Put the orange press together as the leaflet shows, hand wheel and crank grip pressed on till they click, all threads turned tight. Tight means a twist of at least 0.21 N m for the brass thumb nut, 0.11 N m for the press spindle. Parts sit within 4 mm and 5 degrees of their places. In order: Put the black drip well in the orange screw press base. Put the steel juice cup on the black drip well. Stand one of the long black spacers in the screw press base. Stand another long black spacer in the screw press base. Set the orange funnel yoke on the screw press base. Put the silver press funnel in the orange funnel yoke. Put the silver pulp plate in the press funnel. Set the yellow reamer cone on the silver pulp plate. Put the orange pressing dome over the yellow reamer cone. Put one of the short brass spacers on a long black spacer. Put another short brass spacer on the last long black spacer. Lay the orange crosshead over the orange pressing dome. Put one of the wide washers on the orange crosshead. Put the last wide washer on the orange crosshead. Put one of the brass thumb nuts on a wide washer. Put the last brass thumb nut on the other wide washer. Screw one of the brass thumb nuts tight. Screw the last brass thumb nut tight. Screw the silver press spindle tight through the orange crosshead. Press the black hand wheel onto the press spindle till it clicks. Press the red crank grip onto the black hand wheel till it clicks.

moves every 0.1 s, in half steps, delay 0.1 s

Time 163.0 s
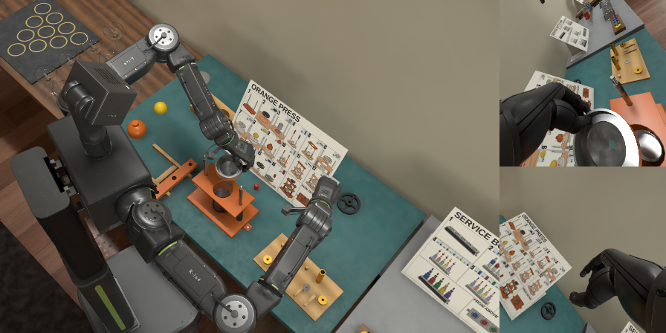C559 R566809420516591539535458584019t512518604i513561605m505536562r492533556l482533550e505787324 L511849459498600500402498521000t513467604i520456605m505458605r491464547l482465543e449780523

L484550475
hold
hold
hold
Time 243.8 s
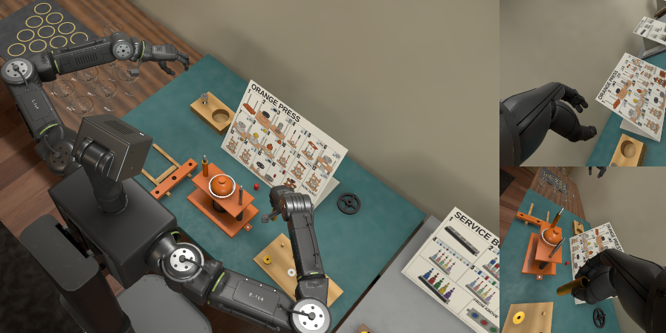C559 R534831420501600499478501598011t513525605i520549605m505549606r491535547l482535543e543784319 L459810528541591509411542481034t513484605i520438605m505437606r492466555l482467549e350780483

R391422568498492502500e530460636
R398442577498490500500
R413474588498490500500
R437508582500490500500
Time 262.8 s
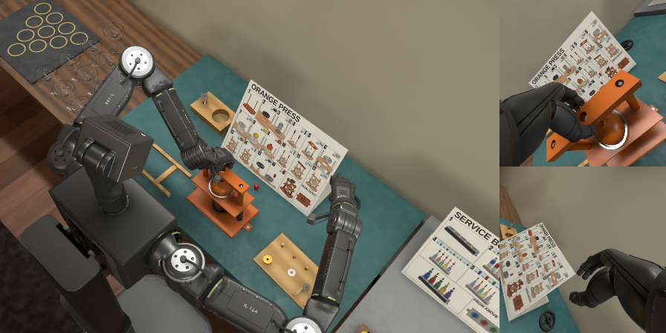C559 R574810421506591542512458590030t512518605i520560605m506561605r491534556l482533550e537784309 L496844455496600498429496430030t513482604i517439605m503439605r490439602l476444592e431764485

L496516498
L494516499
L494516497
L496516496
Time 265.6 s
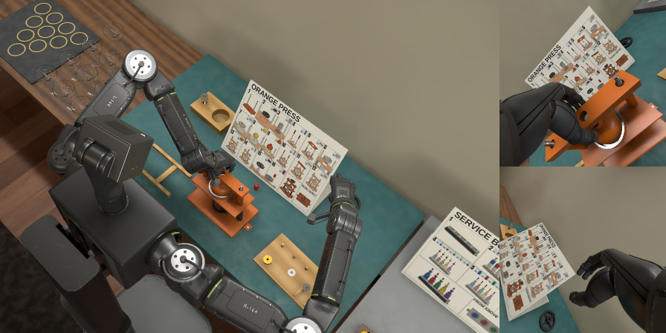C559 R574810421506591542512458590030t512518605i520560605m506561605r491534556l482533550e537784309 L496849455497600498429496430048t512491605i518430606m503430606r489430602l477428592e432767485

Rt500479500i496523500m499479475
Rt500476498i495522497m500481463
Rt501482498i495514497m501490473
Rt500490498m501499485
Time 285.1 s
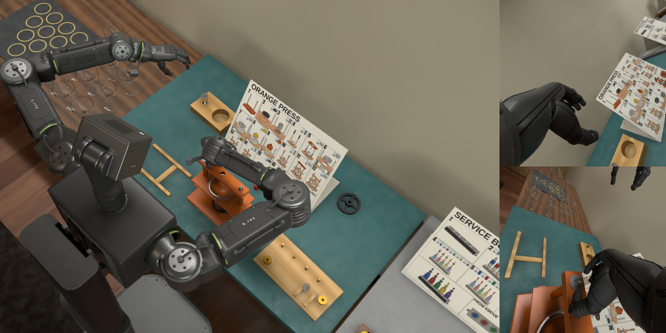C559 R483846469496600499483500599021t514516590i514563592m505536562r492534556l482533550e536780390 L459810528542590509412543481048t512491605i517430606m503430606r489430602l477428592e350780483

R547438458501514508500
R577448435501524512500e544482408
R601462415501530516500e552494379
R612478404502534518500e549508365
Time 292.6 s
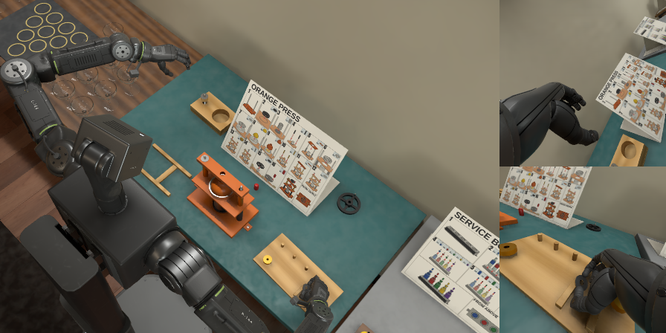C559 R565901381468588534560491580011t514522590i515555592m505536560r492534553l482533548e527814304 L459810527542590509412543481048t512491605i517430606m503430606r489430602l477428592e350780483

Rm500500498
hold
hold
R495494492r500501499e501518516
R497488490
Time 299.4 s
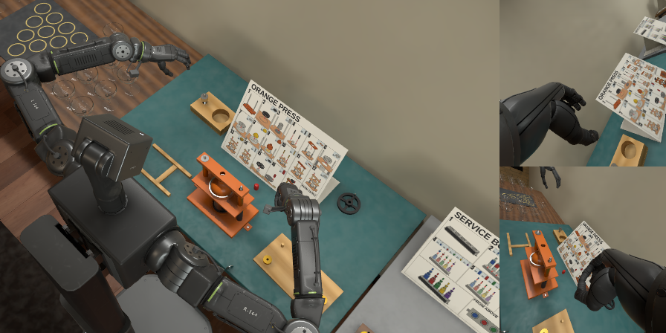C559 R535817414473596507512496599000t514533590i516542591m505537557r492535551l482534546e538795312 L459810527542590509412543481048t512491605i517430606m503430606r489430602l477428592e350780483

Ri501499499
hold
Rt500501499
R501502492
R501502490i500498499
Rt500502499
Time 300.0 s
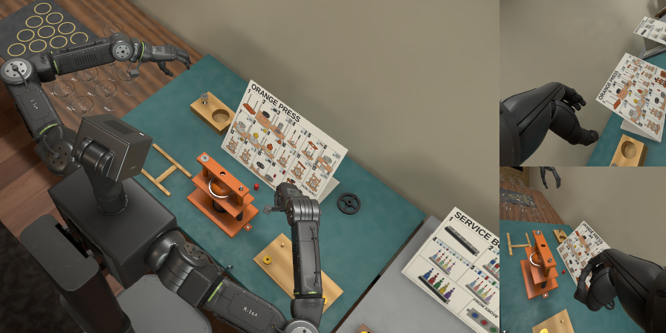C559 R535817414473596507512496599000t515533590i517543591m505537557r492535551l482534546e538795312 L459810527542590509412543481048t512491605i517430606m503430606r489430602l477428592e350780483

hold
hold
hold
R502500496502500500500
R506500501504498498500e518522541
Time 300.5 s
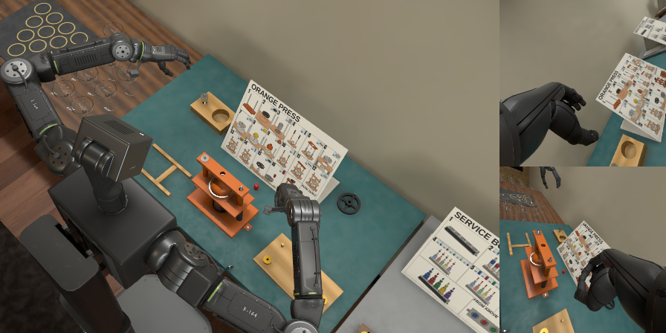C559 R535817414473596507512496599000t514533590i517542591m505537557r492535551l482534546e538794311 L459810527542590509412543481048t512491605i517430606m503430606r489430602l477428592e350780483

R513496509510496497500e518518543
R526494520514494495500e522506542
R540492527519492490500e522500540
R559490529525494486500e524486544
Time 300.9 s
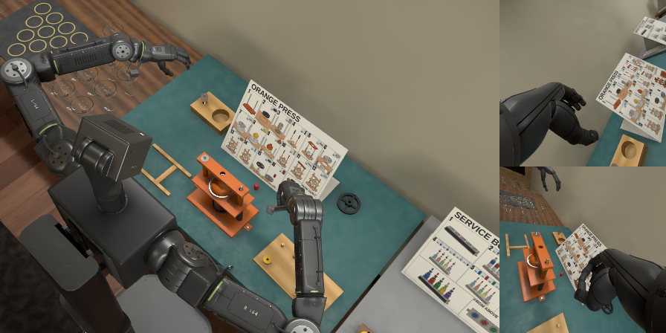C559 R537816416474596510509492599000t514533590i517542591m505537557r492535551l482534546e539793312 L459810527542590509412543481048t512491605i517430606m503430606r489430602l477428592e350780483

R577486530529498483500e521480536
R594484524530504479500e519476531
R610480515532510475500e516474527
R619480502532514471500i500498499e512472523 Le536482521
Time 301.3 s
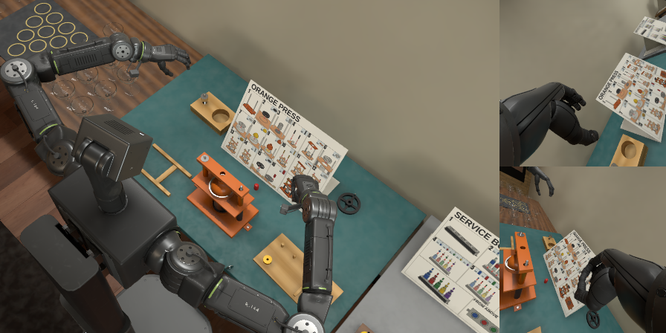C559 R549814422482596523507478597000t514533590i517542591m505537557r492535551l482534546e539789312 L459810528542590509412543481048t512491605i517430606m503430606r489430602l477428592e350780483

R620480490530518471500e510474519 Le536484521
R611482482524520472500e508482519
R594484478520518476500e512484521 Le538486523
R569488480512514481500
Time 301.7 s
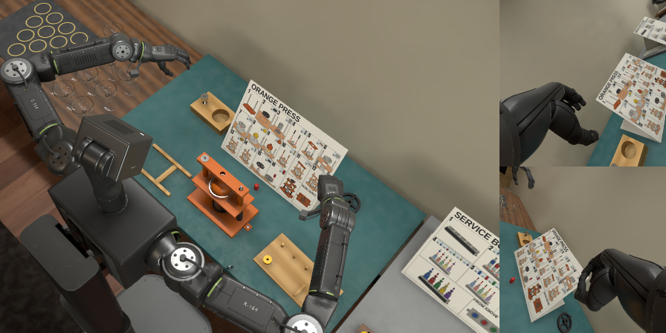C559 R567811422498593538510463592000t514533590i517542591m505537557r492535551l482534546e538784310 L459810527542590509412543481048t512491605i517430606m503430606r489430602l477428592e350780483

R539492487
R517496490503506494500
hold
R500500496
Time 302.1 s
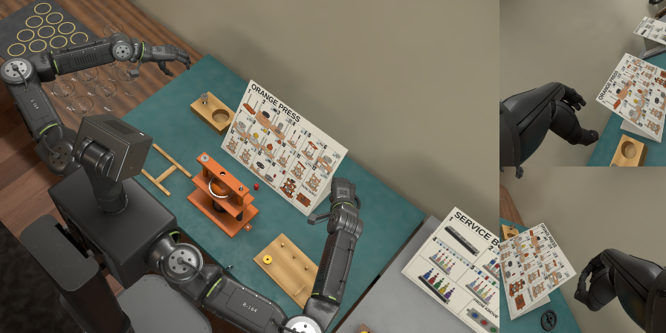C559 R574810420505591541512458590000t514533590i517542591m505537557r492535551l482534546e537783309 L459810527542590509412543481048t512491605i517430606m503430606r489430602l477428592e350780483

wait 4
R496500498
R494500499
hold
hold
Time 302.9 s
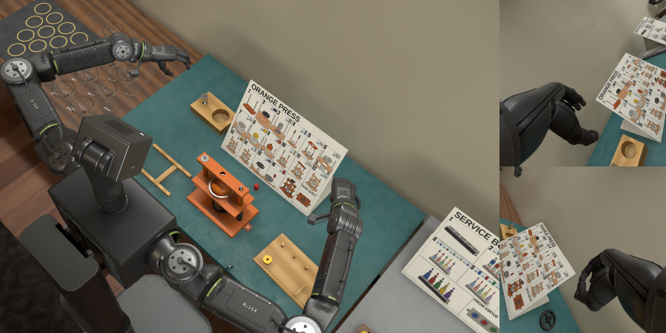C559 R574810420506591542512458590000t514533590i517542591m505537557r492535551l482534546e537783309 L459810527542590509412543481048t512491605i517430606m503430606r489430602l477428592e350780483

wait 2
Rt501501501i500501502
Rt501493508i497512511m500500501
Rt499476515i496531515m500500503r500500501l501499501
Rt499464513i497540510m500500504r500500502l500500501
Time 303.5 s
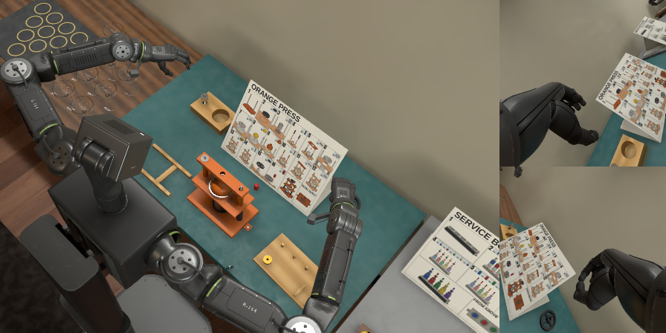C559 R574810420506591542512458590001t515529595i515550599m505536558r492535551l482534546e537783309 L459810527542590509412543481048t512491605i517430606m503430606r489430602l477428592e350780483

Rt498468506i499533501m500500504l500500501
Rt499479499l500500501
Rt499489497r500500502l500500501
Rl500500501
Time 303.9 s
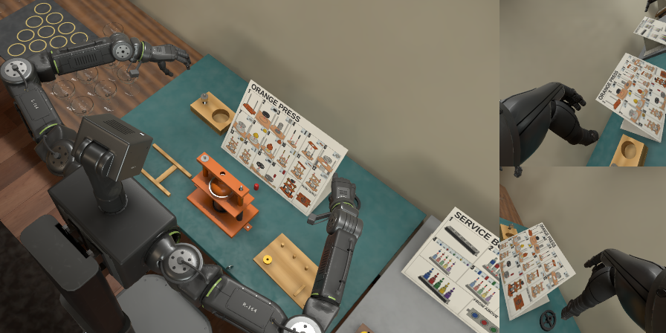C559 R574810420506591542512458590056t513493604i513588604m505536562r492535553l482534548e537783309 L459810527542590509412543481048t512491605i517430606m503430606r489430602l477428592e350780483

Rt500502500i500499500r500499502l500499502
R488510495498496500500t500510501i500493501
R475526490492492501500t500515501i500489501
R454550484486486501500t500514501i500486501
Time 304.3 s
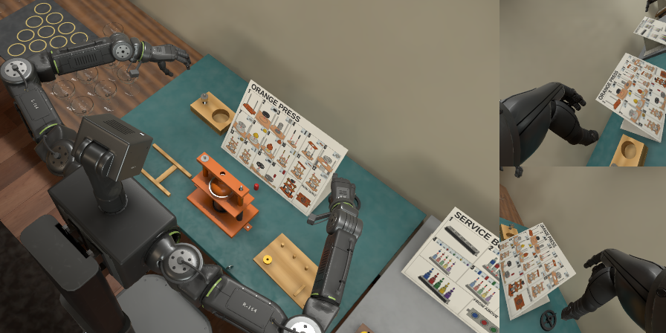C559 R574810420505591541512458590051t513497604i513584605m505536562r492534556l482533550e537783309 L459810527542590509412543481048t512491605i517430606m503430606r489430602l477428592e350780483

R436572479480480502500t500512500i500487500
R422590477478478502500t500513500i500488500
R412602475478478502500t500513500i500488500
R406608476482482502500t500501500i500498500
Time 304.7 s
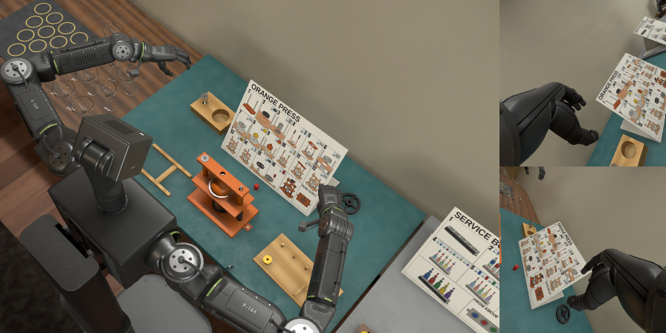C559 R565821418501594533503467594026t513513605i513567605m505536562r492534556l482533550e537784307 L459810527542590509412543481048t512491605i517430606m503430606r489430602l477428592e350780483

R402612478t500504499i500494499m500500499r500500499l500500499
R402612480494492501500t500501500i500497500m500500501r499500500l501500500
R400614482494494501500t500504500i500496500
R400614482492490499500t500501500i500499500m500500501
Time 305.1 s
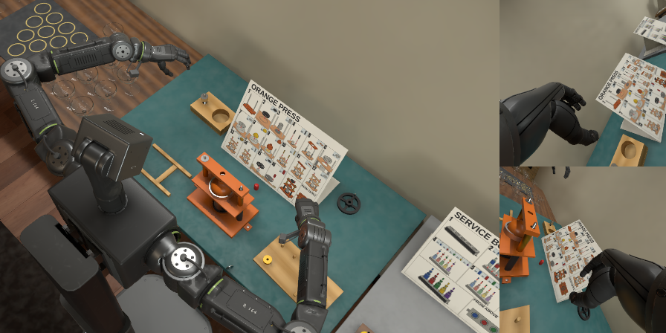C559 R551838415499596527497473596019t513517604i513561605m505536562r492534555l482533550e535786305 L459810527542590509412543481048t512491605i517430606m503430606r489430602l477428592e350780483

R400614484488486499500t500507499i500493499m500500498r500500499l500500499e533522553
R400614482482480500500t500501500i500498500m500500499r501500500l500501500e538522565
R400614481478476498500t500504499i500497499
R397610475476474498500t500498500i500502500m500500501l500500501
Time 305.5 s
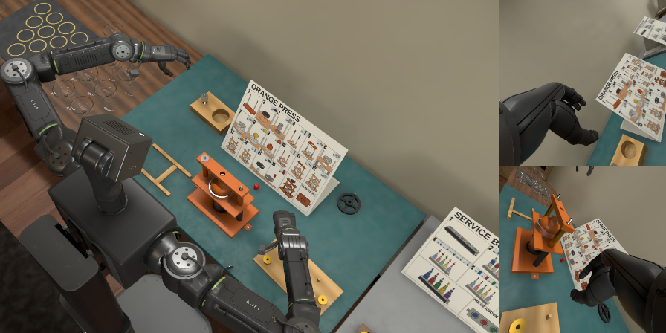C559 R536855412498598520490480597013t513521604i513557605m505536561r492534555l482533549e536788307 L459810527542590509412543481048t512491605i517430606m503430606r489430602l477428592e350780483

R393606467476474496500
R388596455480478496500
R385588446482480496500r499500500
R384578440486484497500
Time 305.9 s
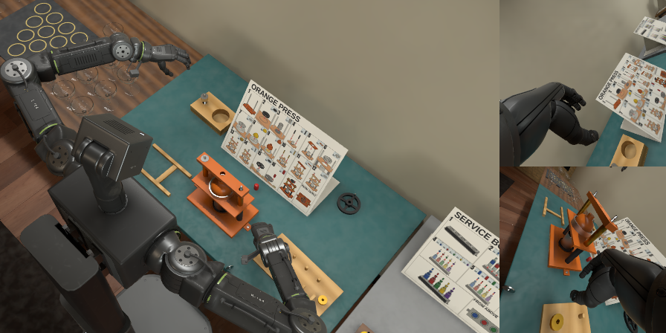C559 R521871407498600508477492597015t513520604i513559605m505536562r492534555l482533550e539793313 L459810528542590509412543481048t512491605i517430606m503430606r489430602l477428592e350780483

R390574437486486497500
R411570449490490497500
R437568463
R464554479496496498500
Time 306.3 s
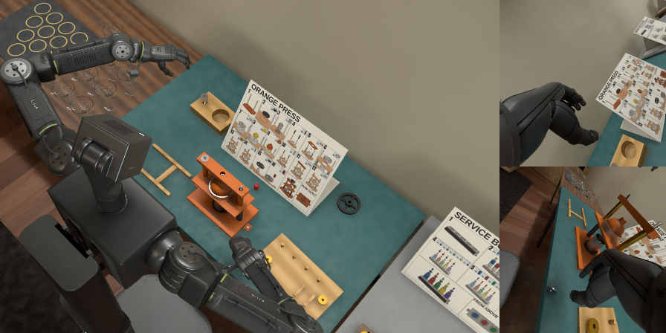C559 R507881399500600501470499595015t513520604i513559605m505536562r491533555l482533550e539799314 L459810527542590509412543481048t512491605i517430606m503430606r489430602l477428592e350780483

hold
R489518493
hold
hold
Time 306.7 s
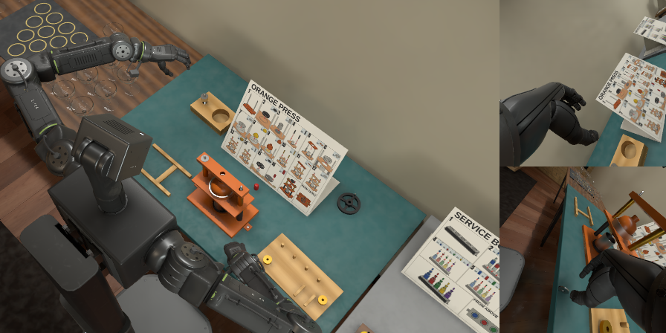C559 R504886397500600500469500595015t513520604i513559605m505536562r491533555l482533550e539803316 L459810528542590509412543481048t512491605i517430606m503430606r489430602l477428592e350780483

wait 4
R496506496
hold
hold
hold
R494522497500496500500t500503500i500499500
R494538495500494500500t500504501i500497501
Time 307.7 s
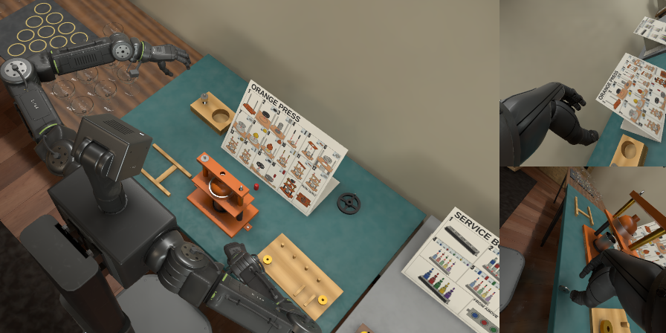C559 R504887397500600500469500595015t513520604i513559605m505536562r491533555l482533550e539803316 L459810527542590509412543481048t512491605i517430606m503430606r489430602l477428592e350780483

R492550495500492500500
R494552495t500503500i500496500
R492548497t500504499i500496499
R494542495500498500500t500509498i501492498m500500498r500501498l500500498
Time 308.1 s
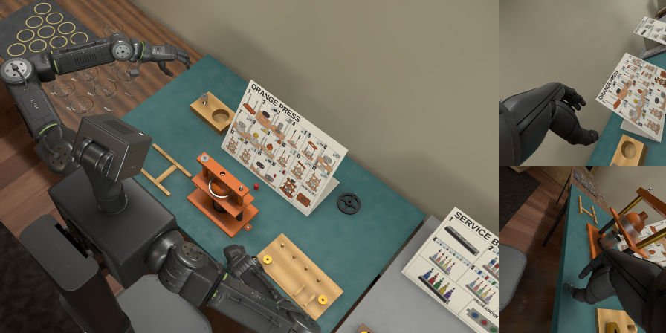C559 R504892397500600500466500594010t513524605i513556606m505536562r491533555l482533550e539806318 L459810528542590509412543481048t512491605i517430606m503430606r489430602l477428592e350780483

R492530495t500502500i500498500m500501500r500501500l501500500
Rt500505499i500495499m500500499r500500499l500500499
R494510497t499496501i499503501m500500501r500500501l500500501
R494506497
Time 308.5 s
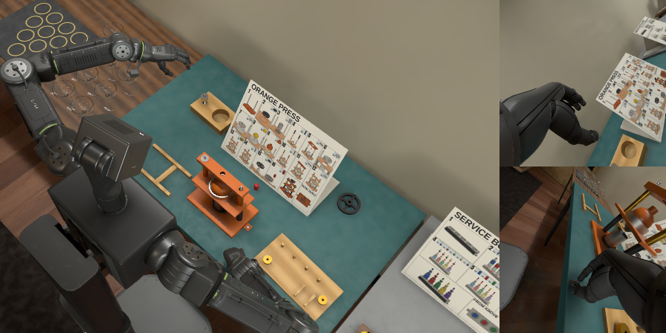C559 R504897397500600500465500594002t513529604i513551605m505537562r491534555l482533550e538809319 L459810527542590509412543481048t512491605i517430606m503430606r489430602l477428592e350780483

hold
Rt500498500
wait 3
Rt500503500i500498500
Rt500505500i500495500
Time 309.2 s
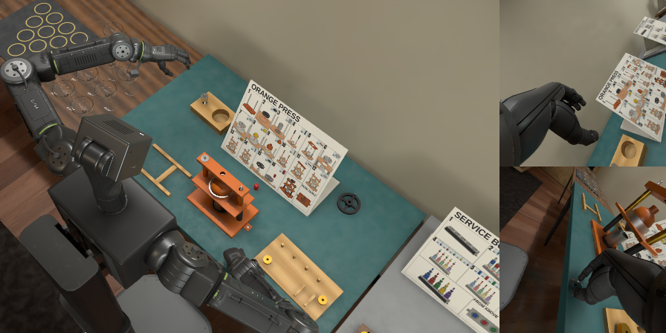C559 R504897397500600500465500594007t512525604i513553605m506537562r491534555l482533550e538809319 L459810527542590509412543481048t512491605i517430606m503430606r489430602l477428592e350780483

hold
Rt500504500i501495500
Rt500504500i501495500
Rt500504500i501495500
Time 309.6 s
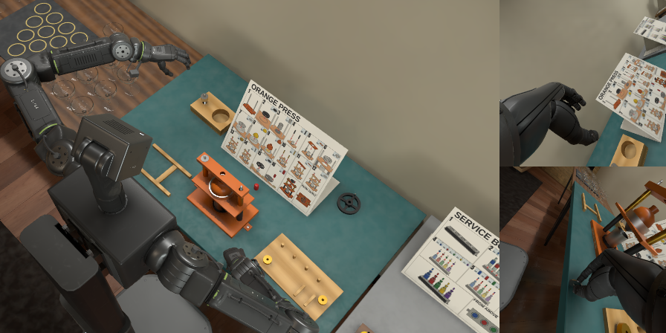C559 R504897397500600500465500594000t513531604i514548606m505537562r491534555l482533550e538809319 L459810527542590509412543481048t512491605i517430606m503430606r489430602l477428592e350780483

Rt500504500i500495499
Ri500498500
Rt501504498i501495498
Rt501509496i502490496m500500498r500500498l501500498
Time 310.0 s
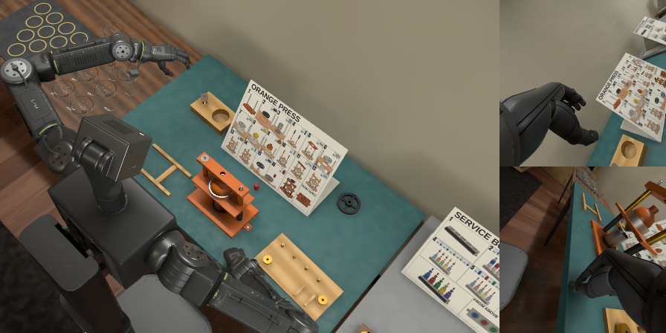C559 R504897397500600500465500594000t513533605i514545606m505537562r491534555l482533550e538809319 L459810527542590509412543481048t512491605i517430606m503430606r489430602l477428592e350780483

Rt501510496i502489495m500500497
Rr500500497
Rm500500497l501500498
Ri501491497r500500498
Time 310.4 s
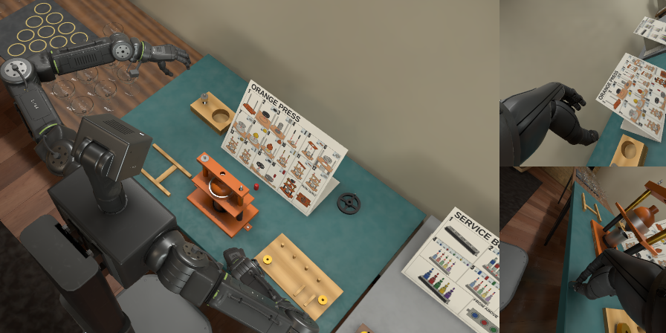C559 R504897397500600500465500594000t512534604i514543605m506537559r491534553l482533548e538809319 L459810527542590509412543481048t512491605i517430606m503430606r489430602l477428592e350780483

Rm500500497r500500498l500500498
hold
Ri502490496m500500497r500500498l500500498
hold
